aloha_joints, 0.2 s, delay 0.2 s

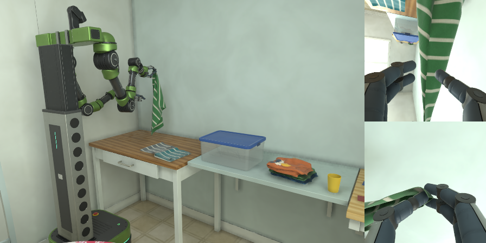R joints -16 28 130 -8 -108 26, 662 -122 1374, 99 -12 -3, -1 -29 96, 0, tips 0 -3 140, 12 7 145, -12 5 144. L joints -2 13 103 48 -54 -145, 628 1 1149, 13 -95 -29, 99 14 0, 30, tips 0 24 145, 12 -23 147, -12 -23 146. Torso joints 718. Base. Camera -1059 -1561 1400, 81 55 -20, 56 -83 -2
[-0.043, 0.224, 1.793, 0.845, -0.936, -2.530, 0.24, 0.000, 0.024, 0.145, 0.012, -0.023, 0.147, -0.012, -0.023, 0.146, -0.288, 0.485, 2.276, -0.134, -1.882, 0.454, 0.00, 0.000, -0.003, 0.140, 0.012, 0.007, 0.145, -0.012, 0.005, 0.144, 0.718, 0.000, 0.000, 0.000]

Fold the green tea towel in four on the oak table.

[-0.043, 0.224, 1.792, 0.845, -0.936, -2.530, 0.24, 0.000, 0.024, 0.145, 0.012, -0.023, 0.147, -0.012, -0.023, 0.147, -0.233, 0.483, 2.293, 0.082, -1.838, 0.722, 0.00, 0.000, 0.011, 0.133, 0.012, -0.009, 0.137, -0.012, -0.008, 0.137, 0.718, 0.000, 0.000, 0.000]
